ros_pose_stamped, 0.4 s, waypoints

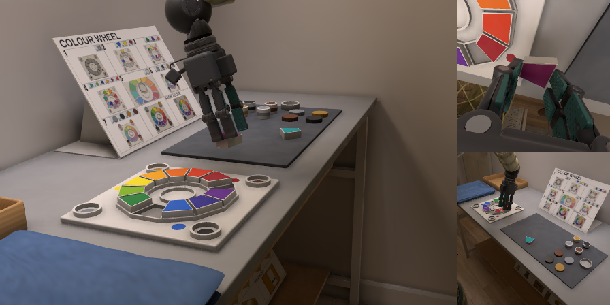R 650 -151 101, -31 -6 -95, 14 -99 1, 43. Camera 143 639 343, 52 -80 -30, -85 -53 -3
pose: {position: {x: 0.6503, y: -0.1506, z: 0.1006}, orientation: {x: 0.985, y: 0.070, z: -0.158, w: 0.017}}
gripper: {position: 0.0427}

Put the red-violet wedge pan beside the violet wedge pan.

pose: {position: {x: 0.6228, y: -0.1010, z: 0.0996}, orientation: {x: 0.971, y: -0.182, z: -0.155, w: -0.026}}
gripper: {position: 0.0330}
